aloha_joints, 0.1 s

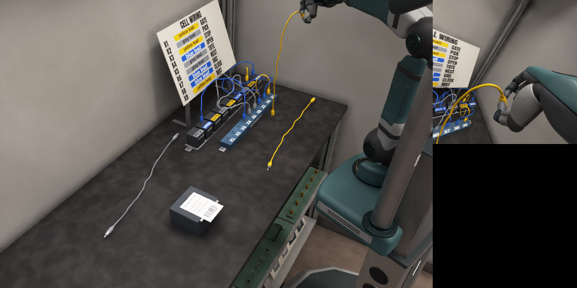R joints 22 -10 105 29 11, 538 -174 474, 35 -2 -93, 81 -50 32, 4, tips 18 32 107, 19 56 109, 6 45 63. Torso joints 659. Base. Camera -303 957 1027, 59 -51 -63, -66 -76 0
[0.392, -0.183, 1.840, 0.503, 0.196, 0.04, 0.018, 0.032, 0.107, 0.019, 0.056, 0.109, 0.006, 0.045, 0.063, 0.659, 0.000, 0.000, 0.000]

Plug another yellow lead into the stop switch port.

[0.480, -0.213, 1.834, 0.629, 0.315, 0.00, 0.018, 0.045, 0.098, 0.022, 0.038, 0.096, 0.006, 0.045, 0.063, 0.659, 0.000, 0.000, 0.000]
